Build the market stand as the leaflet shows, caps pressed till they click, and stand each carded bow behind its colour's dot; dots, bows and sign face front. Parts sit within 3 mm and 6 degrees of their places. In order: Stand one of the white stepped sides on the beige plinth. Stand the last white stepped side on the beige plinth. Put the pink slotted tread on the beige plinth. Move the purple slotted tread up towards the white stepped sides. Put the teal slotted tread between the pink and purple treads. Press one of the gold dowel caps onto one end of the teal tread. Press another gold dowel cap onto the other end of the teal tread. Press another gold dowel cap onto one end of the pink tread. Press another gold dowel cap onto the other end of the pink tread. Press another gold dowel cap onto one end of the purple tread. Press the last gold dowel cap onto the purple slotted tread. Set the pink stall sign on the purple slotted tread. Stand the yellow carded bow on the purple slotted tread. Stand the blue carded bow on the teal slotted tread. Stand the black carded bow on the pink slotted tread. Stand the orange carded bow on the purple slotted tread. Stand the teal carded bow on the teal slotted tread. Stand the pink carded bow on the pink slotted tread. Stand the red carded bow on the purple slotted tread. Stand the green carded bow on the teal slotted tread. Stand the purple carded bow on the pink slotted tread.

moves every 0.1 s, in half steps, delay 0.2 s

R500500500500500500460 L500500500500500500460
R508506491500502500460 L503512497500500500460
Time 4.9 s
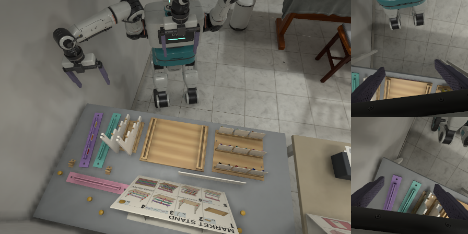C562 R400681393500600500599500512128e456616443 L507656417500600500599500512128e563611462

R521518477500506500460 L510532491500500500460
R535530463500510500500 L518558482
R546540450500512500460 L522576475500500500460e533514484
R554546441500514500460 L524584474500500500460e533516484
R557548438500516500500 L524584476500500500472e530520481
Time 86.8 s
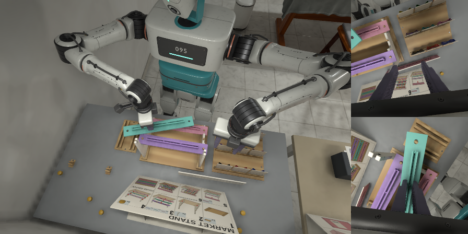C562 R474685336499600500486500599013e412611377 L548667304500600500594500465060e616599337

R544514502500522500500e534490480
R538514502500520500500e530498481
R536516502499520498500
R536520502499518498500
R523532502500512500500
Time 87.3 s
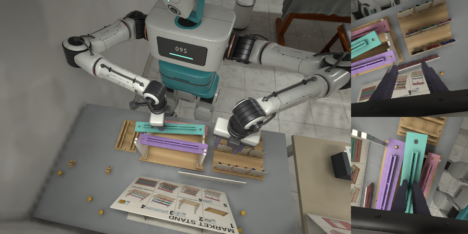C562 R486689337499600500508500600013e421610371 L548667304500600500594500465060e616599337

R513540501500506500500
R504542501
R500536500
R500522500
hold
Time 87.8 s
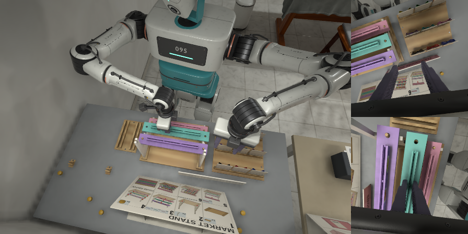C562 R491698337499600500518500598013e425615367 L548668304500600500594500465060e616599337

hold
hold
R498500501
R496502501
R496506501
R500508500
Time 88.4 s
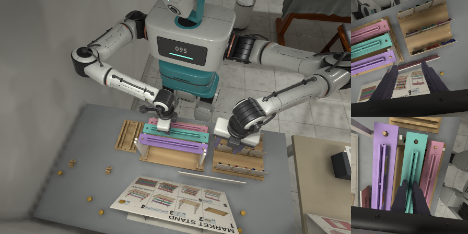C562 R491701337500600500518500598013e425616367 L548668304500600500594500465060e616599337

R500510500
R500512500
R500512500
R500510500e502498499
R500510500
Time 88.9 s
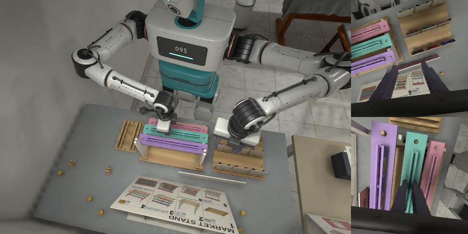C562 R491704337500600500518500598013e425618367 L548667304500600500594500465060e616599337

R500510500
R500510500
R500506500
hold
hold
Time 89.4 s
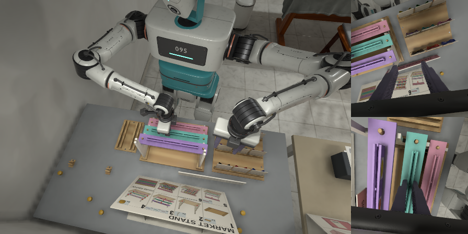C562 R491706337500600500518500598013e425618366 L548668304500600500594500465060e616599337

hold
R500500500
R500502500
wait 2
R498502501500500500517 L515512487500502500482
R498498501 L532528472500506500500
R500482500 L549542459500508500500
R499458498500500500514 L560550448500508500500
R489438499 L565554444498510501500
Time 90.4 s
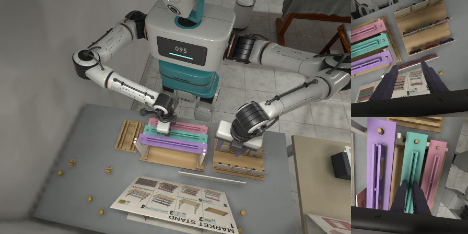C562 R491706337500600500518500598026e425619366 L551670301500600500593500463060e617601337

R479432500 L565554442496510501500
R472446497 L561552443492510502500
R465468495e478482519 L554546449487510504500
R457482494e471486523 L542536459487506506500
R446486494 L530526467487504506500
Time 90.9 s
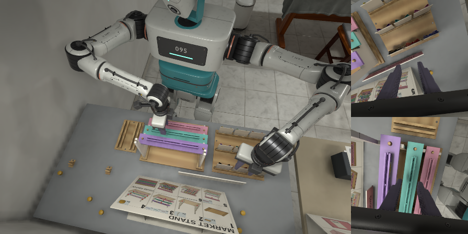C562 R487692337500600500518500598040e421612370 L569685286499600498589500455042e624612338

R427486492 L523526462483506507500
R410486490 L519532457482506509500
R404488490 L511534451480506512500
R403492488e453502547 L500532448482506511500
R403492488e459502545 L493528452484506509500
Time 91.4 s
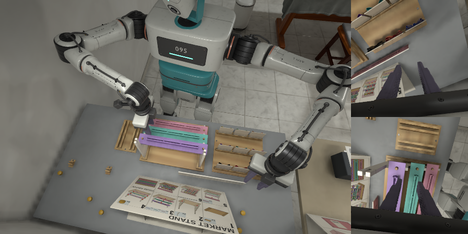C562 R469687335500600500518500598040e409611379 L577694275491598484586500449042e631619343

R403490488499502502500e463504544 L487526454488506508500
R407492489e470502540 L484534442490506507500
R416492491 L479546427489508505500
R435494491 L477552419493510504500
R457496494 L476554415497510503500
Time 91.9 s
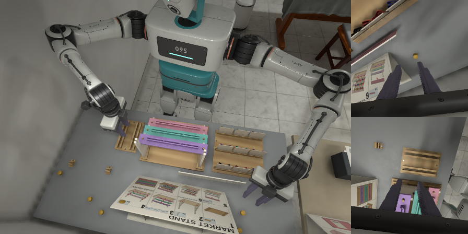C562 R442685332500600500519500598040e397612392 L575703260481594472583500444042e628622340

R479498498 L476554417498510501500
L479550425498508501500
L484538442498506501500
L489524462498504501500
L494510479
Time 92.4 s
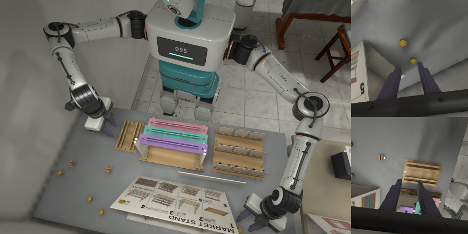C562 R431684331500600500519500598040e395613396 L569718238476593472577500437042e609631324

hold
hold
hold
L501522502
L501544504
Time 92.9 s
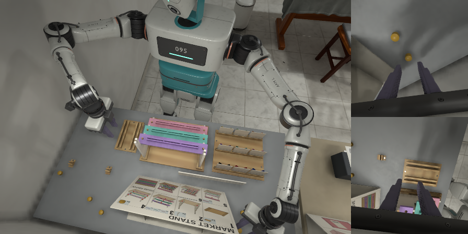C562 R432684331499600500519500598040e395613396 L568721233476593471576500435042e602636321

L501548502e487520499
L500538500
L500522500
hold
L500500500
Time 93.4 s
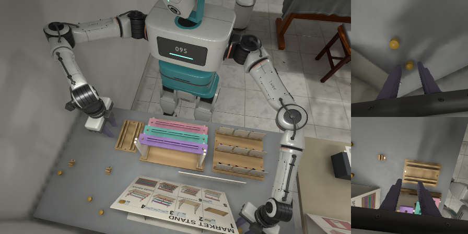C562 R432684331499600500519500598040e395613396 L568730233476593471576500435042e599640321

L500500500500502500460
L500500500500502500460
L500500500500500500460
hold
hold
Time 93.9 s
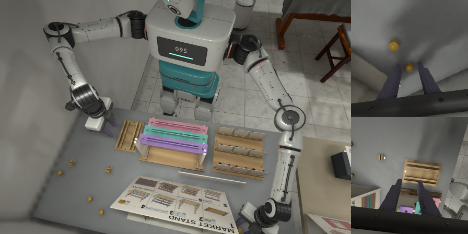C562 R432684331499600500519500598040e395613396 L568731233475593472576500435042e599641321

L500500500500500500473
hold
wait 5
L500476500
L500448500
L499420502
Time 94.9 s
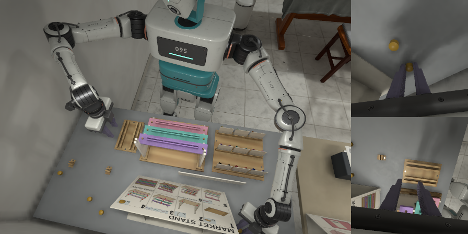C562 R432684331499600500519500598040e395613396 L568731233475593472576500435019e599641321

L497404503
L495394505e522438510
L491394511502502499500
L488394516502504499500
L484396517500504500500
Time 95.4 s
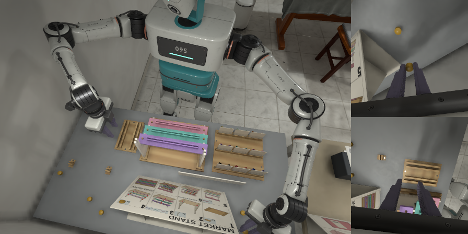C562 R432683331500600500519500598040e395613396 L567706234476593471576500435019e605628323

L482396518500504500500e510454514
L480396518e501452510
L480396518502504499500e496458509
L481398520e494458508
L474412526500504500500e499462513
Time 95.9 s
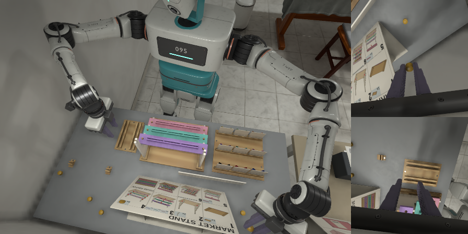C562 R432684331500600500519500598040e395613396 L562677239475593472574499432019e609615327

L468432534500506500500
L470464533500508500500
L469492532501508502500
L460512541502508501500
L447518555502510499500
